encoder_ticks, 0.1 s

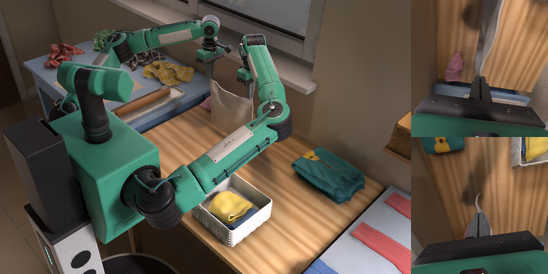R joints 108 12 -91 66 -75 99 -35, 678 -30 287, 0 0 -100, -100 0 0, 2. L joints 106 31 -87 77 101 -103 -42, 670 181 290, 0 -1 -100, -100 1 0, 2. Torso joints 509. Base. Camera -336 -861 1114, 54 57 -62, 73 -69 0
3279,2190,1008,2798,1199,3177,1645,2,3255,2395,1059,2922,3203,872,1567,2,509,0,0,2048

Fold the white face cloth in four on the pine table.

3274,2194,1006,2809,1196,3171,1649,0,3248,2401,1059,2933,3199,877,1570,0,509,0,0,2048
